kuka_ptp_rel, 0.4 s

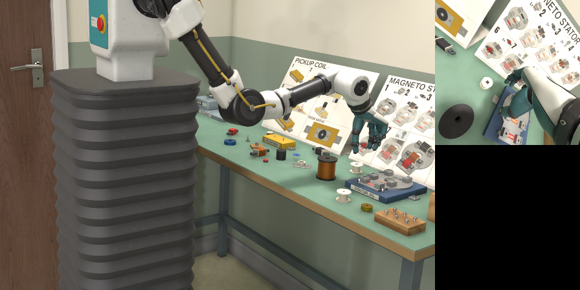R joints 28 10 78 15 -70 -9, 596 -288 98, -1 0 -100, 99 12 -1, 58, tips 15 10 124, 24 83 126, 6 84 125, -10 40 66, -22 39 60. Torso joints 445. Base. Camera -595 -1429 569, 50 82 -29, 86 -51 3

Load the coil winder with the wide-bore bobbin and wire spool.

PTP_REL {A1 -0.62, A2 0.65, A3 0.96, A4 0.82, A5 -0.15, A6 0.13}
SET_base({forward 26.1, left 27.8, turn_left 3.04})
